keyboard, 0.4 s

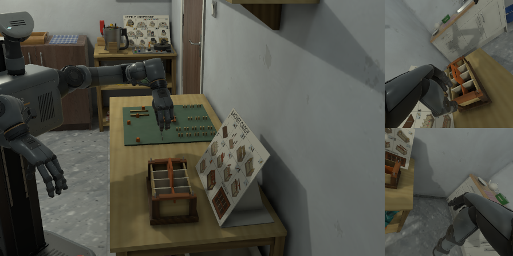R -386 605 997, 0 100 0, 87 0 -49, 96, tips 17 -13 122, 29 106 123, 6 107 125, -18 107 121. L -102 642 1482, 6 100 -3, -36 5 93, 35, tips 17 -21 123, 26 -72 125, 6 -72 124, -13 -40 66. Base. Camera 879, 1 40 92, 100 -2 0

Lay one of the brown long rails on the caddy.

L> a10 f6 w78 q2 z2 thumb 0 2 1 index 0 -1 1 middle 0 -2 1 ring 0 0 2
